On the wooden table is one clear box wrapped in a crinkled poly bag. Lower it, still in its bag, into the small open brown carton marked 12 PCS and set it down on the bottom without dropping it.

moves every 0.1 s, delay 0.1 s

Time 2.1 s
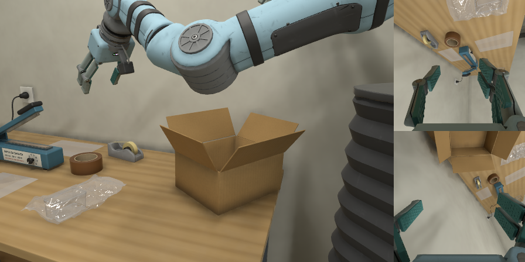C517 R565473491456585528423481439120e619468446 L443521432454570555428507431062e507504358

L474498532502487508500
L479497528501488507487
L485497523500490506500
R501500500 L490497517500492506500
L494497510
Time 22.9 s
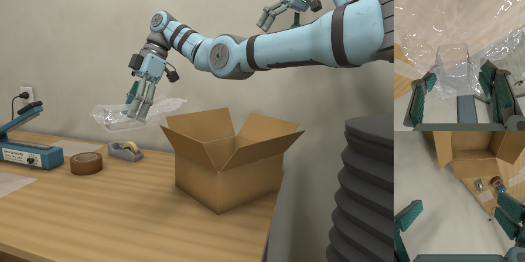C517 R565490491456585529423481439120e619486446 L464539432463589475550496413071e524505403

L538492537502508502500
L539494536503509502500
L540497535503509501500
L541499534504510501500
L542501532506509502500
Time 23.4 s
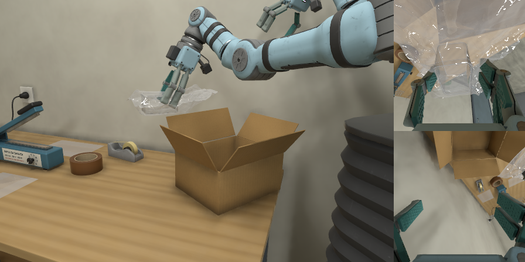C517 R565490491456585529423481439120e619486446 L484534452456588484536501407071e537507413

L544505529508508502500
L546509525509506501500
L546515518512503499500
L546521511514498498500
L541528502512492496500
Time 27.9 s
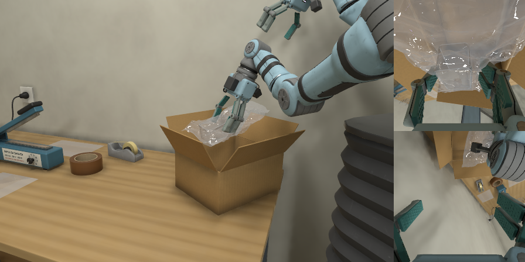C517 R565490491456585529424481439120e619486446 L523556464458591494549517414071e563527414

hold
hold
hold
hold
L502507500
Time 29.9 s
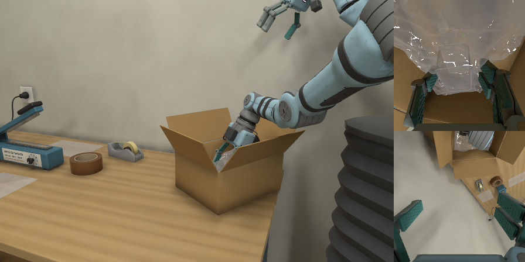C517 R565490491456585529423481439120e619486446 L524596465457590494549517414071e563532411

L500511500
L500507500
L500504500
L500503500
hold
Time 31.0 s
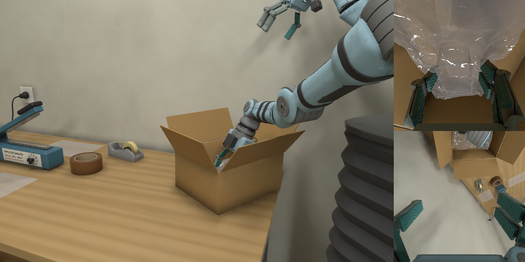C517 R565490491456585529424481439120e619486446 L525599465457590494549518414071e562531412

L499502500500500500516
L498503500500500500530
L498503499
L498503499500500500523
hold
L499499501
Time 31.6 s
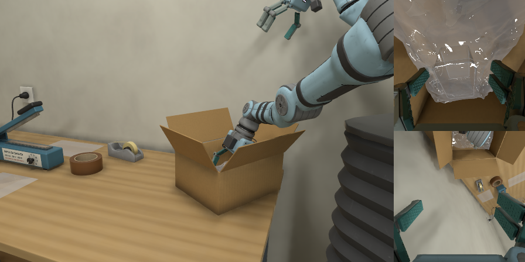C517 R565490491456585529424481439120e619486446 L524600465457590494549518414111e561529413

L500497500
L500494500
L501490500
L500486500
L500480499
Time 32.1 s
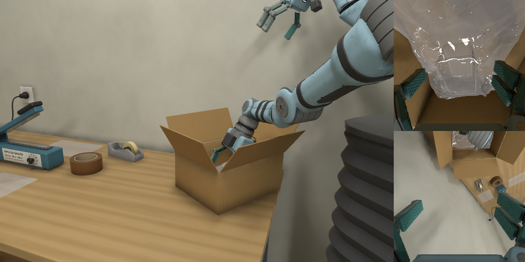C517 R565490491456585529423481439120e619486446 L524598465457590494548518414112e562531411

L500472499
L501464500
L501458500
L501455499
L501452499
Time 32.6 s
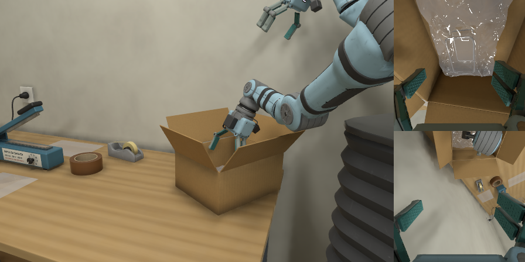C517 R565490491456585528424481439120e619486446 L524579465457590495548518414112e565534410

L501454500
L500454500
L499458502500499502500
L499463503502498503500
L498468504503498504500
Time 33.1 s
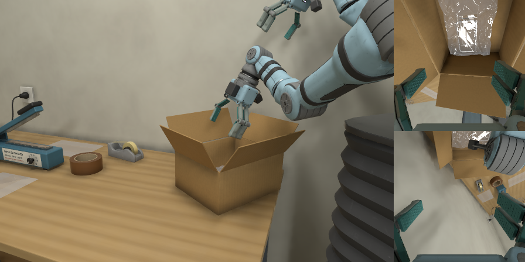C517 R565490491456585529424481439120e619486446 L524556465456590496548520415112e565527415

L498473505504498505500
L498484504
L499494501501499502500
hold
L500500500
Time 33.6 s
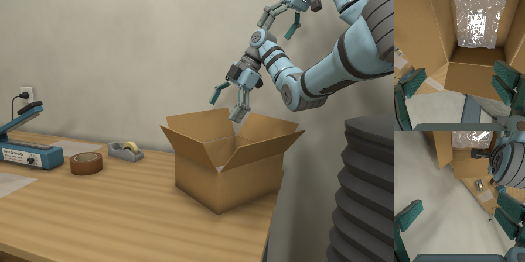C517 R565490491456585529424481439120e619486446 L523547467451587499549526417112e566524416

hold
hold
hold
hold
hold
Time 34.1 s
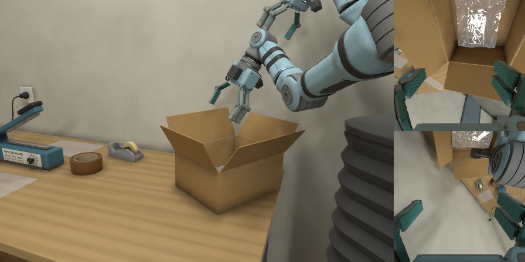C517 R565490491456585529424481439120e619486446 L523547467451587499549526417112e566524416

hold
hold
hold
hold
hold
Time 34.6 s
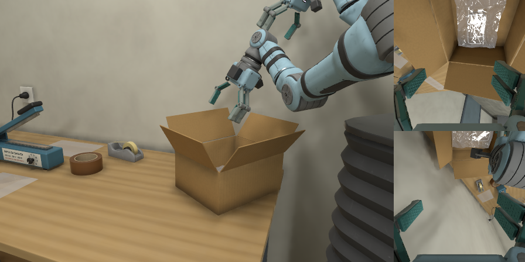C517 R565490491456585529424481439120e619486446 L523547467451587499549526417112e566524416

done
